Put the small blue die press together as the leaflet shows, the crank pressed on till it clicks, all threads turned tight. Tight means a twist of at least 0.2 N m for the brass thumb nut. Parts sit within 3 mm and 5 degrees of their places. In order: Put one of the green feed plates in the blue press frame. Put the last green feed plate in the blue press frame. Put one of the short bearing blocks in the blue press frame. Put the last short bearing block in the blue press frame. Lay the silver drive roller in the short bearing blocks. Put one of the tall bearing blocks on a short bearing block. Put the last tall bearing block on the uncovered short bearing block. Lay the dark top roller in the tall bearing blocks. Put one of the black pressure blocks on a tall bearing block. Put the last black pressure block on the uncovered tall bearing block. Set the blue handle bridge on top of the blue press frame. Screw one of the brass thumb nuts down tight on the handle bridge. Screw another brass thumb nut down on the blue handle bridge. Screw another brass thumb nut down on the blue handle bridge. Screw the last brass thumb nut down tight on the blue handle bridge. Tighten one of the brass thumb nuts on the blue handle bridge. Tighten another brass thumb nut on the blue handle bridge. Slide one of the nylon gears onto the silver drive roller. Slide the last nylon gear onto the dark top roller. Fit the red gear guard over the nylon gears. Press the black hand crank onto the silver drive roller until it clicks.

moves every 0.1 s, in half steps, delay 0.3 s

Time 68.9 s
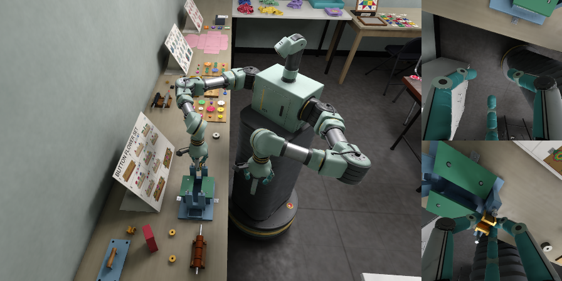C544 R487728441500600499508501600012t500471645i505505646m495505645e470667510 L546704397500600500434500575063t500540646i534480647m466480647e613652376

R502546501
R500544503
R500540503
R502528501
R502518501
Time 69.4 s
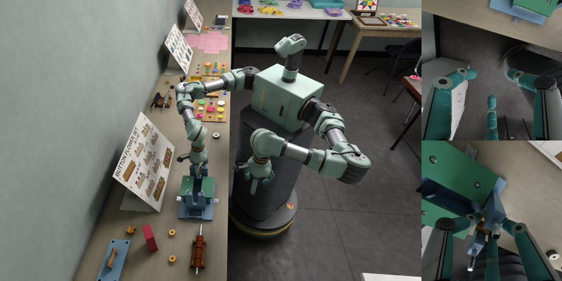C544 R487739441500600499508501600012t500471645i505505646m495505645e470674509 L546704397500600500434500575063t500540646i534480647m466480647e613652376

hold
hold
hold
Rt500524490i473483476m526483477
Rt500508498i490494494m510494494
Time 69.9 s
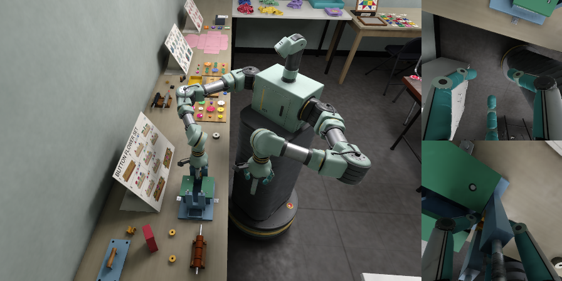C544 R487745441500600499508501600012t500471645i505505646m495505645e470677509 L546704397500600500434500575063t500540646i534480647m466480647e613652376

Rt500499500i501500500m499500500
Rt500498500i501501500m498501500
Rt500497499i502501499m497501499
Rt500497499i503501499m497501499
Rt500488500i519509499m481509499
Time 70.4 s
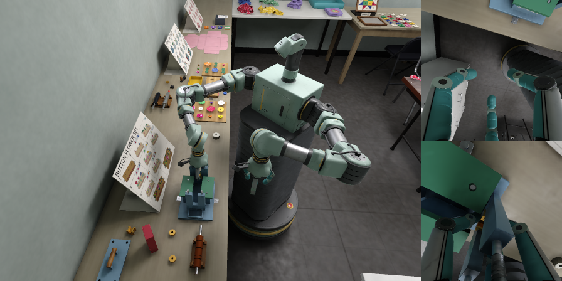C544 R487745441500600499508501600017t500469646i507506647m494506646e470677509 L546704397500600500434500575063t500540646i534480647m466480647e613652376

Rt500483501i531515499m469515499
Rt500488501i526513500m474513500
Rt500496501i514507501m486507501
Rt500503500i503502500m497501501
Rt500506500
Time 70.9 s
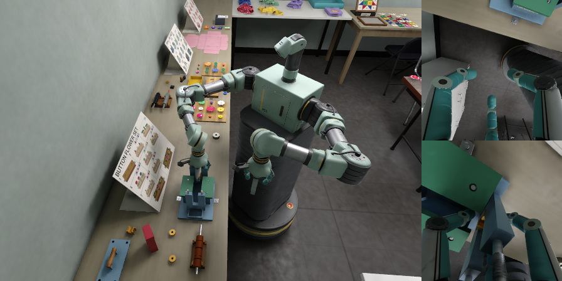C544 R487745440500600499508501600063t500453646i531518646m469518645e470677509 L546704397500600500434500575063t500540646i534480647m466480647e613652376

Rt500507500i499499500
hold
R500496503
hold
R500494503
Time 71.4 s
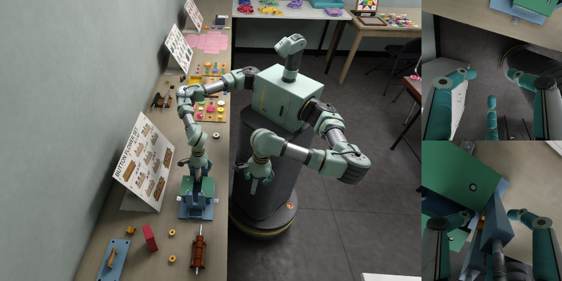C544 R487745440500600499508501600064t500459647i534520646m466520646e470677509 L546704397500600500434500575063t500540646i534480647m466480647e613652376

R500480503
R502464504
R502448501
R503440503
R502426501
R502414504
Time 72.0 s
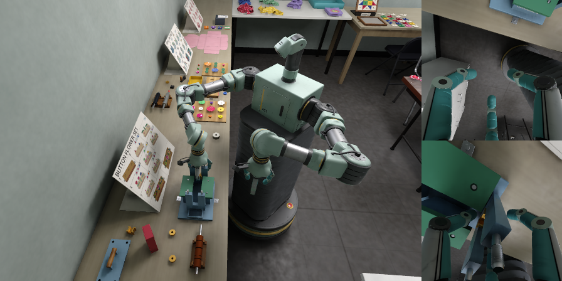C544 R487741441500600499508501600062t500461647i534519646m466519646e470674509 L546704397500600500434500575063t500540646i534480647m466480647e613652376

R500396503
R500386503
R500388503
R502398501
R503424503
